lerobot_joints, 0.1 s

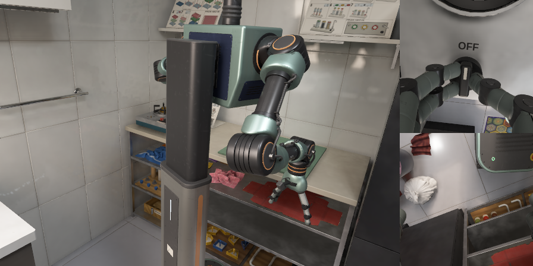R joints -52 19 135 12 -81 -76, 151 -276 868, 1 0 -100, 0 100 0, 126, tips 0 -75 146, 12 74 147, -12 74 147. L joints -8 64 53 70 -67 78, 302 729 887, 0 5 -100, 38 -92 -5, 6, tips 0 10 144, 12 -12 147, -12 -13 146. Torso joints 837. Base. Camera -616 -761 1446, 56 76 -34, 81 -58 5
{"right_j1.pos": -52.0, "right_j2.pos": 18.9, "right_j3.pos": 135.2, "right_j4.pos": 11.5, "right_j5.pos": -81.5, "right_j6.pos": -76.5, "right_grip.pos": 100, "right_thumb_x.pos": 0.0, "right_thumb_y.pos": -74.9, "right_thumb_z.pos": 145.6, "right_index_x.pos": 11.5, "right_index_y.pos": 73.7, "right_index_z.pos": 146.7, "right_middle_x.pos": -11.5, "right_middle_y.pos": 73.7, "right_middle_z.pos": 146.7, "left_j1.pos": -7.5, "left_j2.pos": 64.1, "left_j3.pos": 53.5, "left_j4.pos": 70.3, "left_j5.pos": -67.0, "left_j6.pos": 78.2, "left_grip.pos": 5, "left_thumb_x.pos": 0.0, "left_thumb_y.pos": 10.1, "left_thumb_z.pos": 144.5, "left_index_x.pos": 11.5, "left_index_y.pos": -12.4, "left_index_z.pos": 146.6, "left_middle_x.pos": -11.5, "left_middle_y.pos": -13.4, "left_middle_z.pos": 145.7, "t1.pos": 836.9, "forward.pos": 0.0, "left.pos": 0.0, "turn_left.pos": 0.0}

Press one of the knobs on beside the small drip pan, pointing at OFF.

{"right_j1.pos": -51.9, "right_j2.pos": 18.5, "right_j3.pos": 135.2, "right_j4.pos": 11.3, "right_j5.pos": -81.8, "right_j6.pos": -76.8, "right_grip.pos": 100, "right_thumb_x.pos": 0.0, "right_thumb_y.pos": -74.9, "right_thumb_z.pos": 145.6, "right_index_x.pos": 11.5, "right_index_y.pos": 73.6, "right_index_z.pos": 146.8, "right_middle_x.pos": -11.5, "right_middle_y.pos": 73.6, "right_middle_z.pos": 146.8, "left_j1.pos": -6.4, "left_j2.pos": 63.4, "left_j3.pos": 52.4, "left_j4.pos": 69.5, "left_j5.pos": -67.1, "left_j6.pos": 77.5, "left_grip.pos": 0, "left_thumb_x.pos": 0.0, "left_thumb_y.pos": -9.7, "left_thumb_z.pos": 134.6, "left_index_x.pos": 11.5, "left_index_y.pos": 5.2, "left_index_z.pos": 138.5, "left_middle_x.pos": -11.5, "left_middle_y.pos": 2.3, "left_middle_z.pos": 139.3, "t1.pos": 836.8, "forward.pos": 0.0, "left.pos": 0.1, "turn_left.pos": 0.0}
